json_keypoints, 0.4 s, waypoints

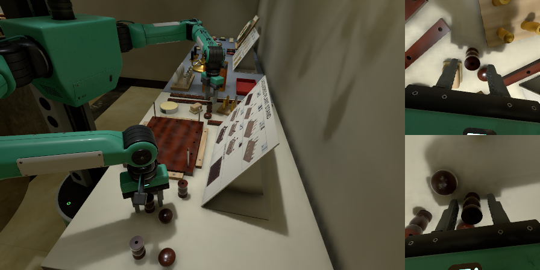R 602 -335 21, 0 -1 -100, -74 -67 0, 51. L 556 269 73, 0 0 -100, 87 -49 0, 51. Base. Camera 844 -609 514, -28 76 -58, 93 37 5
{"right": {"points": [601.7, -334.5, 141.5, 628.2, -311.4, 21.4, 575.5, -358.8, 21.6]}, "left": {"points": [556.4, 269.8, 192.8, 587.0, 251.9, 72.8, 525.3, 286.7, 72.8]}, "base": [0.0, 0.0, 0.000]}

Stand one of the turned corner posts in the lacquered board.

{"right": {"points": [602.0, -334.7, 141.2, 614.7, -324.0, 21.2, 589.6, -346.6, 21.3]}, "base": [-0.1, 0.1, 0.000]}
